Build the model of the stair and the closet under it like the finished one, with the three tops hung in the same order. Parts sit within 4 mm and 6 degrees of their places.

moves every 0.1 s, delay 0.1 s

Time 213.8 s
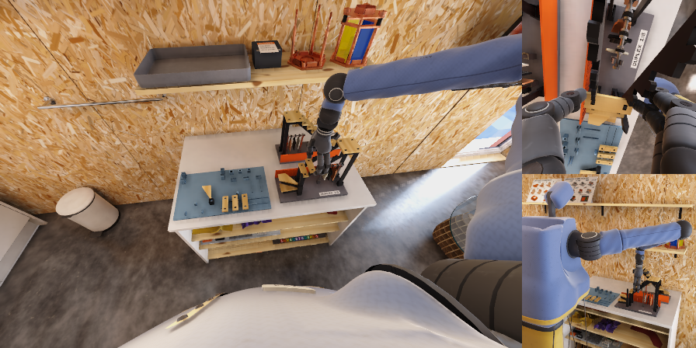C552 R561663395500600499525499403082t500451677i515558678m485553679e644530346 E491552

Rt500479498m500517499
R499498498500499500500t500491499m500506499
Rt500503501m500497500
R499498499500500500500t500507501m500494500
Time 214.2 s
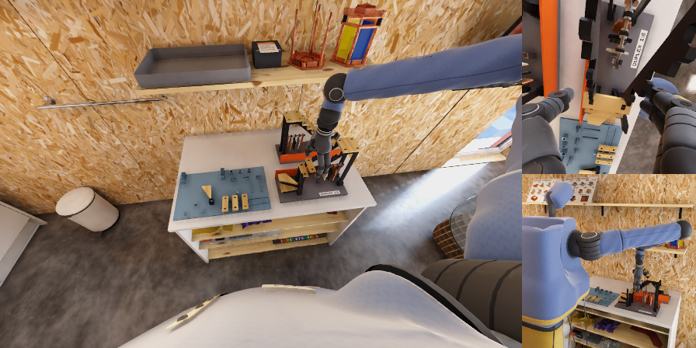C552 R561663395499600498526499403110t500430675i515558678m485566678e644530346 E491552

Rt500507501m500495500
R499499499
hold
hold
hold
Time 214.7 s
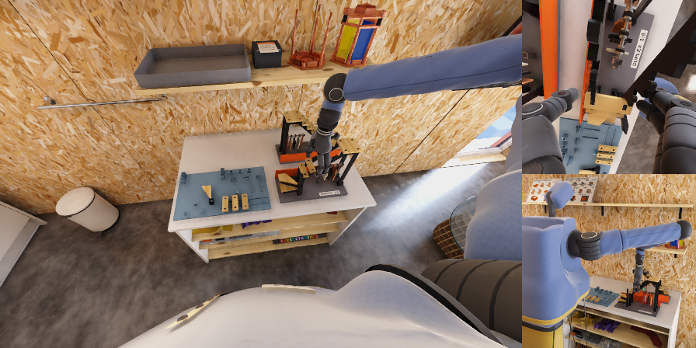C552 R561663395499600498526499403100t500437676i515558678m485561678e644530346 E491552

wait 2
R498490498t500499500i500499500m500499500
R496482498t500505501i500495500m500494500
R489482495t500501500i500499500m500498500
R480488492t500508500i500496500m500494500
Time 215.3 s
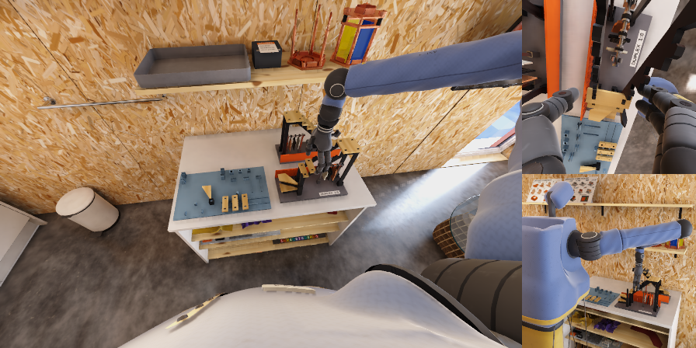C552 R559658394499600499525499403095t500439677i515556678m485558678e645529346 E491552

R468495489t500500499i500503500m500502500
R458500486t500499500m500502500e473499521
R453505484e468501524
R452508482e469504523
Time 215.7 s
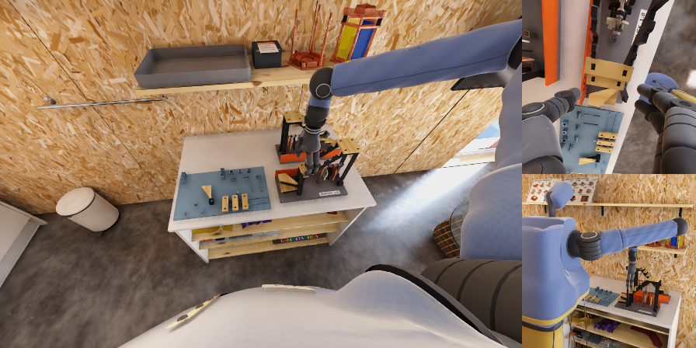C552 R544657390500600499526499403095t500440676i515558678m485558678e637527352 E491552

R453510482
R454511482
R454513483
R454514483501500501500e461512521
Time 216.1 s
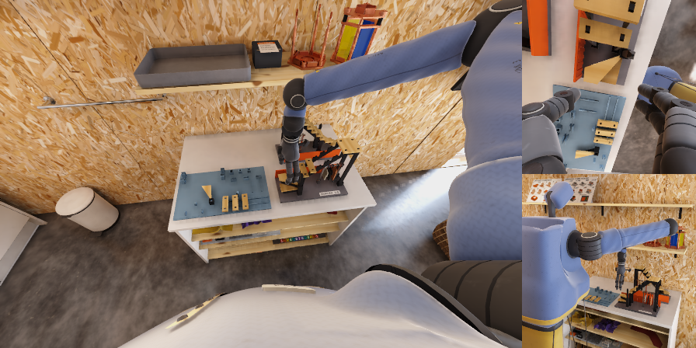C552 R524662382500600498525499403097t500439677i515558678m485559678e621529363 E491552

R454516483e460512520
R454517483e461516518
R456519484e461519516
R457521484e458520515
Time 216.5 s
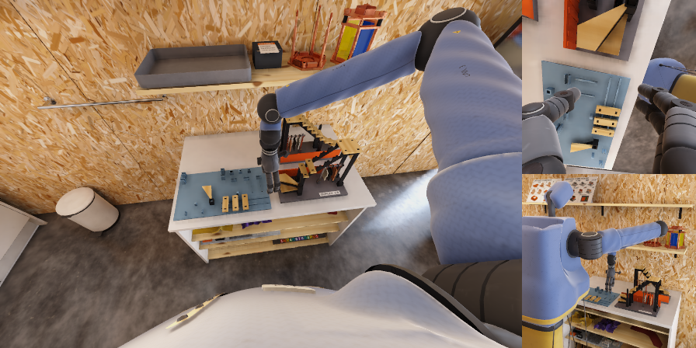C552 R504670375499600499525499403097t500439677i515558678m485559678e602535373 E491552

R459524484
R461528485
R467530488
R473530490
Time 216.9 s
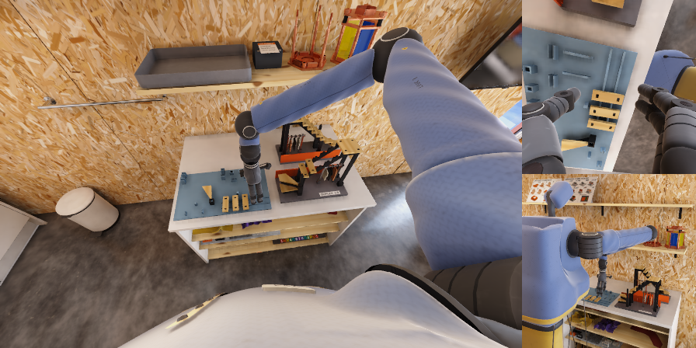C552 R486683369500600499525499403097t500439677i515558678m485559678e583545379 E491552

R484526493
R492519496e490514501
R497511498
R498506498
